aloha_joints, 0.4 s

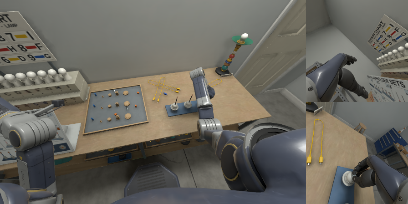R joints 28 42 -19 60 -25 -103 91, 506 -467 103, 0 0 -100, -35 -94 0, 0, tips 14 38 124, 24 54 125, 6 51 124, -10 42 56, -22 42 50. L joints 82 28 -72 134 -39 -82 33, 397 458 392, 34 71 -62, -45 -46 -77, 96, tips 15 12 123, 21 -106 124, 4 -106 125, -13 -107 122, -28 -104 102. Torso joints 608. Base. Head -11 54. Camera 105 -14 710, 58 -12 -81, -20 -98 0
[1.426, 0.487, -1.263, 2.347, -0.683, -1.437, 0.583, 1.00, 0.015, 0.012, 0.123, 0.021, -0.106, 0.124, 0.004, -0.106, 0.125, -0.013, -0.107, 0.122, -0.028, -0.104, 0.102, 0.483, 0.726, -0.326, 1.041, -0.438, -1.793, 1.595, 0.00, 0.014, 0.038, 0.124, 0.024, 0.054, 0.125, 0.006, 0.051, 0.124, -0.010, 0.042, 0.056, -0.022, 0.042, 0.050, 0.608, 0.000, 0.000, 0.000, -0.197, 0.936]

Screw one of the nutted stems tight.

[1.426, 0.486, -1.264, 2.348, -0.684, -1.437, 0.582, 1.00, 0.015, 0.012, 0.123, 0.021, -0.106, 0.124, 0.004, -0.106, 0.125, -0.013, -0.107, 0.122, -0.028, -0.104, 0.102, 0.577, 0.620, -0.402, 1.222, -0.407, -1.659, 1.310, 0.04, 0.014, 0.036, 0.124, 0.024, 0.057, 0.125, 0.006, 0.055, 0.124, -0.010, 0.042, 0.056, -0.022, 0.042, 0.051, 0.608, 0.000, 0.000, 0.000, -0.198, 0.936]
